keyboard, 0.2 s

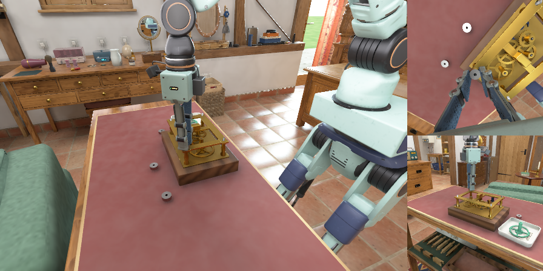R -51 293 469, 0 100 -1, 25 1 97, 22. Base. Camera 428, -1 52 86, 100 1 0

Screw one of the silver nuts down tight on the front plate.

> e23 x8
